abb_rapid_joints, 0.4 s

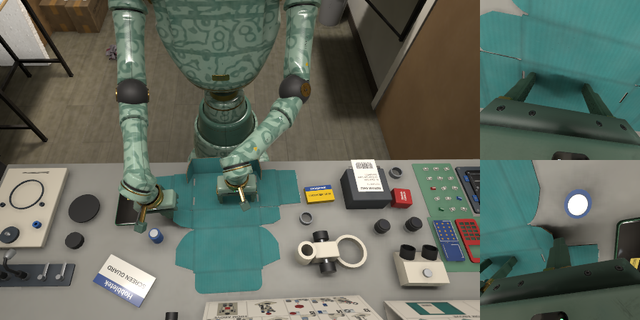R joints 51 3 -19 49 61 -111 47, 579 -164 820, -1 17 -99, 2 -99 -17, 0. L joints 54 1 -56 54 71 -104 76, 524 43 795, 0 0 -100, 3 -100 0, 91. Torso joints 360. Base. Camera 923 44 1683, -52 1 -85, 3 100 0
T_ROB_R: MoveAbsJ [51.4,3.4,-19.1,49.1,61.3,-110.7,47.1], vmax, fine, tool0;
T_ROB_R: g_MoveTo 0.0;
T_ROB_L: MoveAbsJ [53.7,0.7,-55.9,54.2,71.1,-104.3,76.0], vmax, fine, tool0;
T_ROB_L: g_MoveTo 90.6;
Set_torso [360.3];
Set_base [0.0,0.0,0.0];

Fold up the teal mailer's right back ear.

T_ROB_R: MoveAbsJ [50.6,2.0,-15.0,50.4,67.5,-110.2,45.5], vmax, fine, tool0;
T_ROB_L: MoveAbsJ [53.2,0.6,-56.0,53.2,70.4,-102.0,74.3], vmax, fine, tool0;
T_ROB_L: g_MoveTo 90.5;
Set_torso [359.5];
Set_base [-0.1,0.1,0.1];
